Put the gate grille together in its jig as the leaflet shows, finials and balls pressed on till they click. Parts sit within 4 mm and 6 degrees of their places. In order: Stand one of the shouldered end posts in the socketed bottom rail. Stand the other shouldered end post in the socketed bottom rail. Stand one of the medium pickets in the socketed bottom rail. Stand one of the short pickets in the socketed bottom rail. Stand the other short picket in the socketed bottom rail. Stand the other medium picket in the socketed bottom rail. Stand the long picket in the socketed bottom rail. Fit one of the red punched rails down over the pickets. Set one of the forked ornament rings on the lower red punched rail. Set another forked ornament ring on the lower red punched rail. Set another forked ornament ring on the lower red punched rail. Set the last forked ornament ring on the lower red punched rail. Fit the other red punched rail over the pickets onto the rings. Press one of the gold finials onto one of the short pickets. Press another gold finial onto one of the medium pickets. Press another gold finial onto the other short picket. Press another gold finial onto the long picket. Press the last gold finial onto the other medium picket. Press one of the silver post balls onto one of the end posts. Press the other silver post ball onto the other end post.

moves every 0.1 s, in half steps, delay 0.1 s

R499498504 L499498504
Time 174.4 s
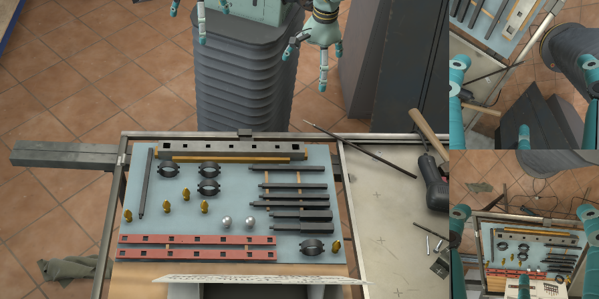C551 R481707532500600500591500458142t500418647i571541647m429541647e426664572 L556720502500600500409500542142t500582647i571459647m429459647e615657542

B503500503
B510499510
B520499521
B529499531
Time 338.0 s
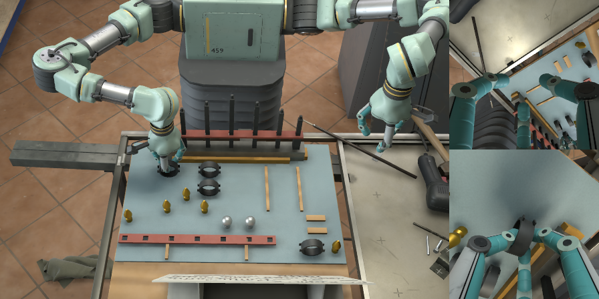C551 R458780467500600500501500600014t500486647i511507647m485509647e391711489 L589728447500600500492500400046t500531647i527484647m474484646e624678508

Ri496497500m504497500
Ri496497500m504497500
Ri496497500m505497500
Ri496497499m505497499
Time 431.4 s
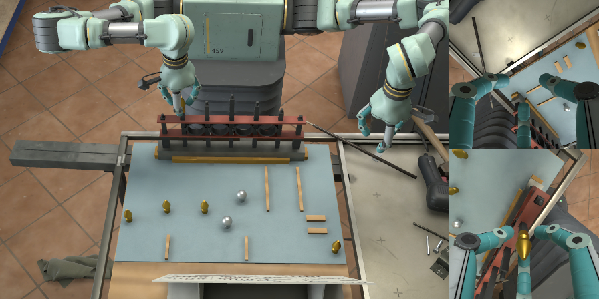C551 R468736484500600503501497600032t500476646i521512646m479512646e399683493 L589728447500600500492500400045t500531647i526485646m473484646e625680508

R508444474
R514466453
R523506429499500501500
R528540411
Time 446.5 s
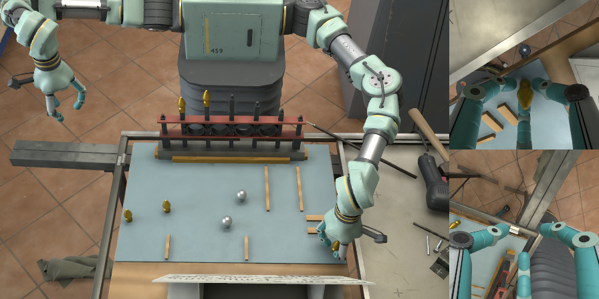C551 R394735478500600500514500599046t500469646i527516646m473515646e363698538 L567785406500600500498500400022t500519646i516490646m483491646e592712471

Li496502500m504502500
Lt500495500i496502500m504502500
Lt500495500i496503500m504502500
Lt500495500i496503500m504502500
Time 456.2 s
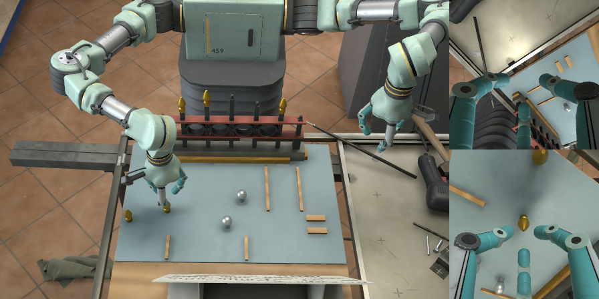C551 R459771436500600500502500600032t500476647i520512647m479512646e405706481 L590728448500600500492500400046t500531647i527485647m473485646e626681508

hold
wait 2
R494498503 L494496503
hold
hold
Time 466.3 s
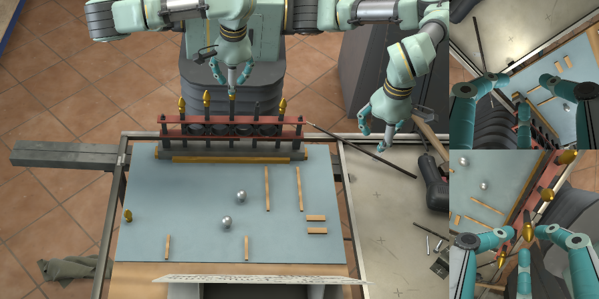C551 R501714479499600501501499600032t500476646i521512647m479512646e433669485 L589728448500600500492500400046t500531647i527485647m473485646e625681507

R456516407
R431548413
R411570425
R400582436
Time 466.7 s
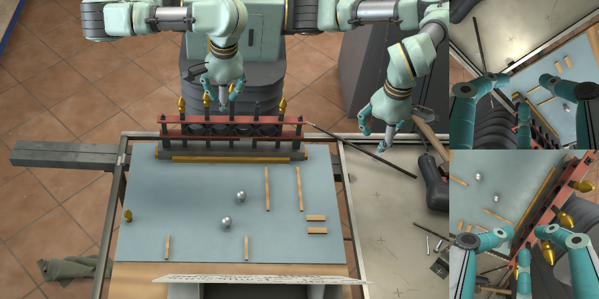C551 R493720464499600501501499600032t500476646i521512647m479512646e427673484 L589728447500600500492500400046t500531647i527485647m473485646e625681507

R396586441
R396588444
R396588444
R396588441
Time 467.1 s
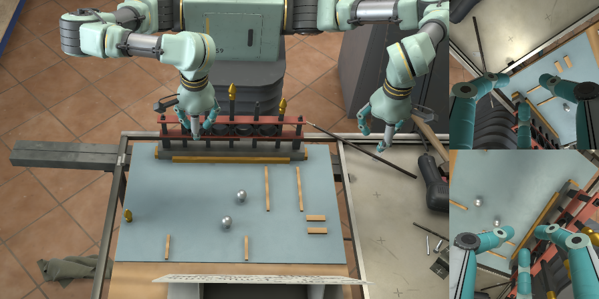C551 R476734454499600501501499600032t500476646i521512647m479512646e414682484 L589728448500600500492500400046t500531647i527485647m473485646e625681508

R396588441
R395588439499500499500
R395588442
R395588442
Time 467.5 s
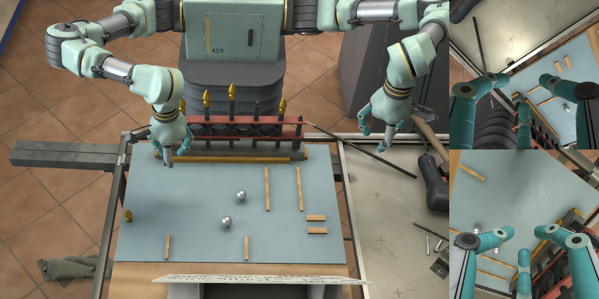C551 R460748444500600501501499600032t500476646i521512647m479512646e403692486 L589728448500600500492500400046t500531647i527485647m473485646e625681508

R395588442
R395588442
R399584444
R411574452
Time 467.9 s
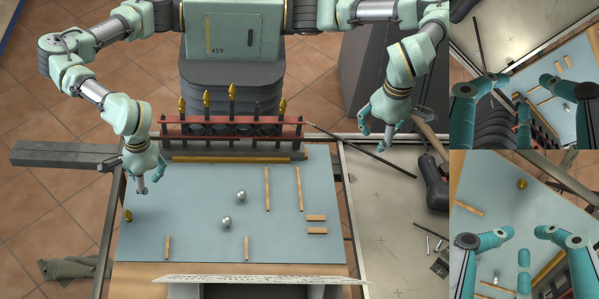C551 R444763434500600501501499600032t500476646i521512647m479512646e397701487 L589728448500600500492500400046t500531647i527485647m473485646e625681508

R427560461
R453538477
R476518488
hold
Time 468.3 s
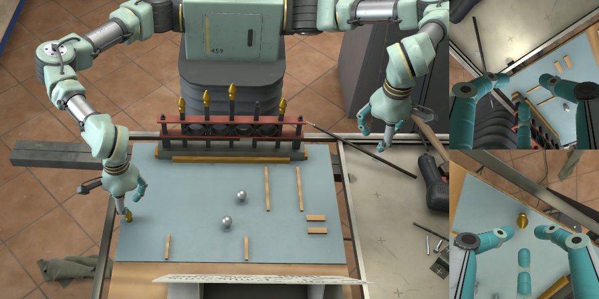C551 R434771429500600501501499600032t500476646i521512647m479512646e395706487 L589728448500600500492500400046t500531647i527485647m473485646e625681508

R499498501
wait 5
R501496501
hold
hold
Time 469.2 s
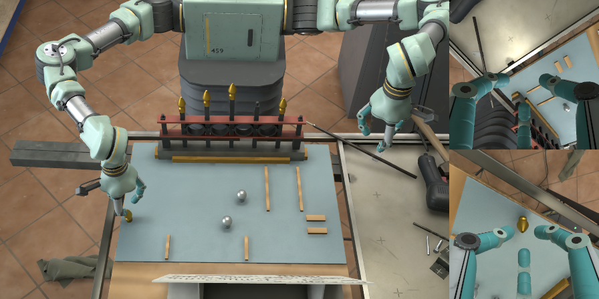C551 R434771429500600500501500600032t500476646i521512647m479512646e395706487 L589728448500600500492500400046t500531647i527485647m473485646e625681508

R500498503
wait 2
R497508503
R497518503499500499500
R496530504
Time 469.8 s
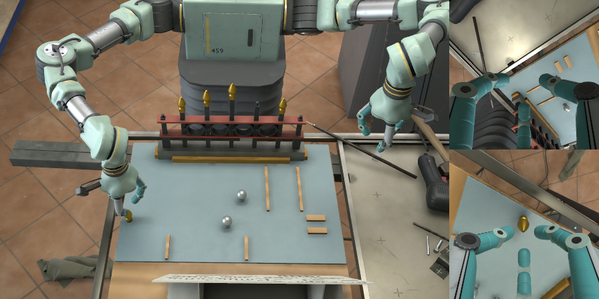C551 R434771429500600500501500600032t500476646i521512647m479512646e395706487 L589728448500600500492500400046t500531647i527485647m473485646e625681508

R497536503
R497538503
R499536501
R499536504
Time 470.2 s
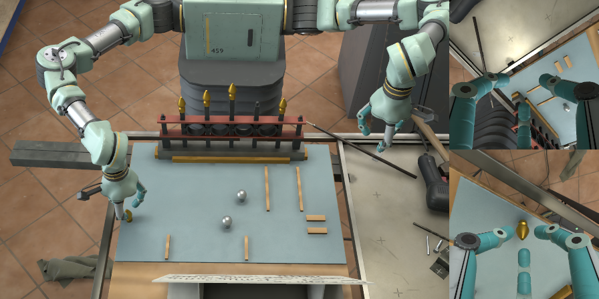C551 R434777429501600500501500600032t500476646i521512647m479512646e394710487 L589728448500600500492500400046t500531647i527485647m473485646e625681508

R499532504
R499528504
R500522503t500503501i496498500m503498501
R500514503t500504501i495497500
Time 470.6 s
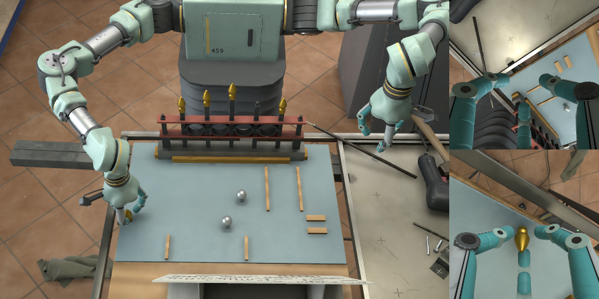C551 R434783429500600500501500600032t500476646i521512647m479512646e394713487 L589728448500600500492500400046t500531647i527485647m473485646e625681508

R500508503t500505500m504498500
Rt500506500i495497500m505497500
Rt500506500i495497500m505497500
R499498501t500506500i495497500m505497500
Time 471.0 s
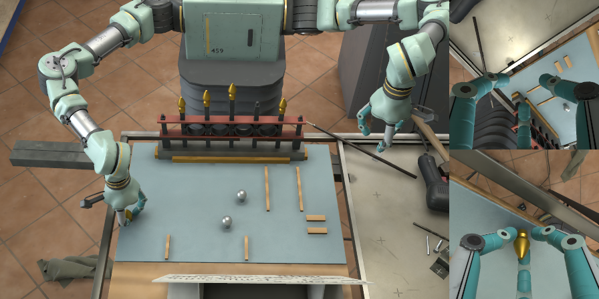C551 R434785429500600500501500600020t500483647i515509647m484509647e394714487 L589728448500600500492500400046t500531647i527485647m473485646e625681508

Rt500506500i495497500m505497500
Rt500500499i495497500m505497500
Ri497498499m501499499
R500492503t500512494i486492491m515491491
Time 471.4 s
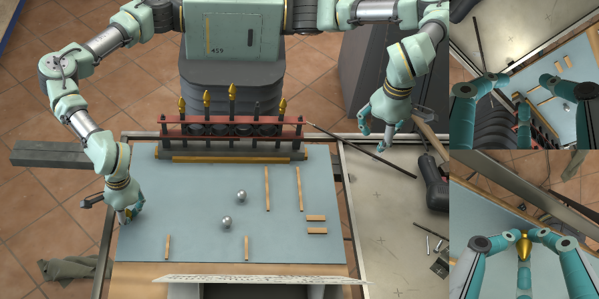C551 R434785429501600500501500600012t500486647i511506648m487507648e394714487 L589728448500600500492500400046t500531647i527485647m473485646e625681508

R500480503t500523488i475486481m526485481
R500458503t500523488i475486481m527485481
R502432504t500519489i478487483m524486482
R513414510500502500500t500518490
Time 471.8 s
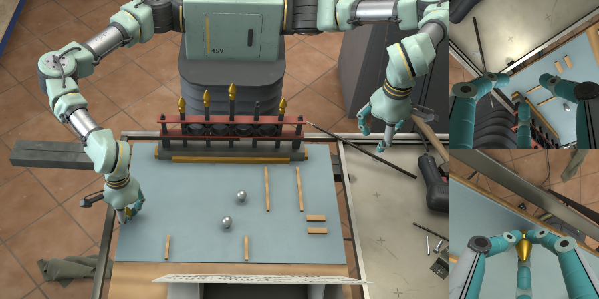C551 R434781429500600500501500600008t500489646i509506646m489507647e394711487 L589728447500600500492500400046t500531647i527485647m473485646e625681508

R530404517500504500500m524485482
R553408528500508500500
R578416540500512500500
R596426549500516500500
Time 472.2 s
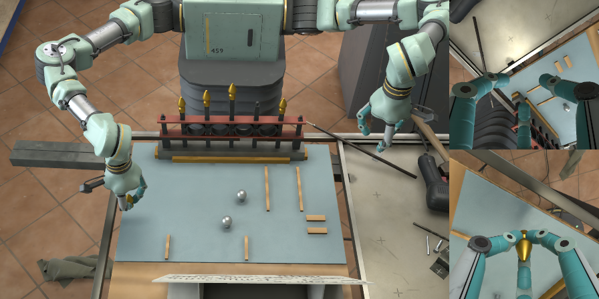C551 R439767431501600500504500600008t500489646i509506646m489507647e396703487 L589728448500600500492500400046t500531647i527485647m473485646e625681508

R608432555500518500500
R612434556500518500500
R613436557500518500500
R613436557500518500500
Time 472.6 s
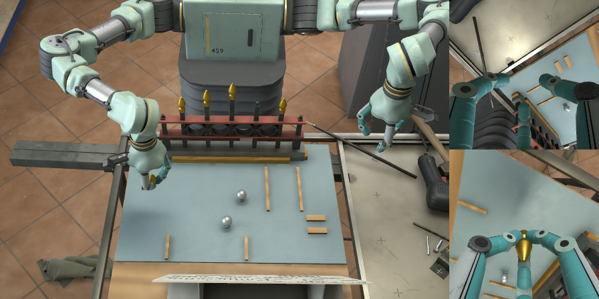C551 R456756439500600499513501599008t500489646i509506646m489507647e402697484 L589728448500600500492500400046t500531647i527485647m473485646e625681508

R613436557500518500500
R613436557501518499500
R613436557501518499500
R613436557501518499500
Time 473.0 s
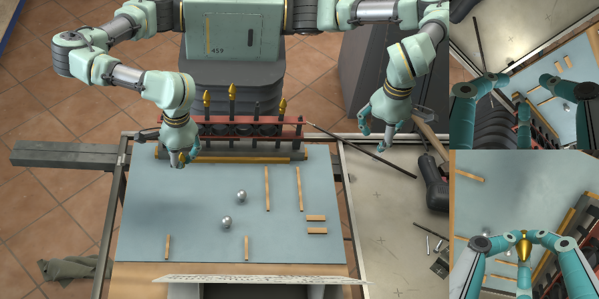C551 R475746448500600499523501597008t500489646i509505646m489507647e414691480 L589728448500600500492500400046t500531647i527485647m473485646e625681508

R612436556500518500500
R611436558500518500500
R612436556500516500500
R611436558501516499500
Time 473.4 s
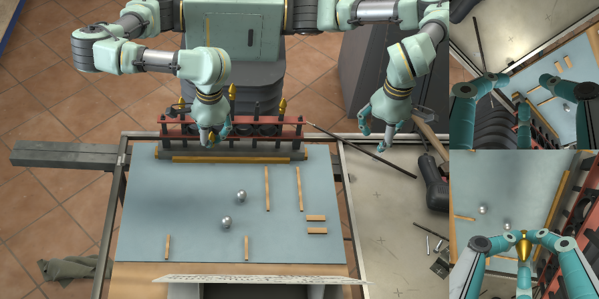C551 R493737457500600499533501594008t500489646i509505646m489507647e428684478 L589728448500600500492500400046t500531647i527485647m473485646e625681508

R612436559501516499500
R604440565501518499500
R590448574500518500500e588476503
R568462586500518500500e565486504
